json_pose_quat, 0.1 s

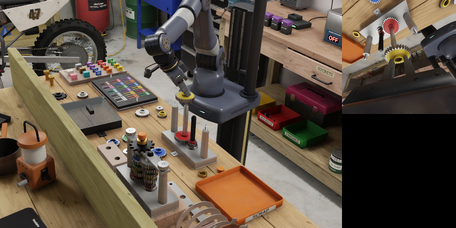R 438 240 240, -47 18 -86, -36 -93 1, 26. Base. Camera 1458 1288 959, -59 -65 -49, -75 66 3
{"arm": {"position": [0.438, 0.240, 0.240], "rotation": [0.044, -0.948, 0.180, 0.258], "gripper": 0.026}, "base": [0.000, 0.000, 0.000]}

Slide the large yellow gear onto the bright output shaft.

{"arm": {"position": [0.438, 0.248, 0.234], "rotation": [0.048, -0.949, 0.178, 0.256], "gripper": 0.000}}
